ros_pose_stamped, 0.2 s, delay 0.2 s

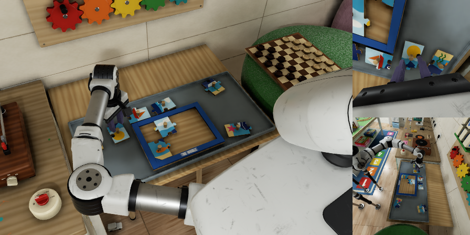R 773 100 780, -1 -1 -100, -42 91 0, 32. Base. Camera 94 321 1635, 53 -37 -76, -55 -83 2
pose: {position: {x: 0.7734, y: 0.1003, z: 0.7798}, orientation: {x: 0.215, y: -0.977, z: 0.004, w: 0.007}}
gripper: {position: 0.0325}
base: {forward: 0.0000, left: 0.0000, turn_left: 0.000}

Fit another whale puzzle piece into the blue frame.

pose: {position: {x: 0.7748, y: 0.1015, z: 0.7764}, orientation: {x: 0.212, y: -0.977, z: 0.000, w: 0.005}}
base: {forward: -0.0002, left: 0.0002, turn_left: 0.000}
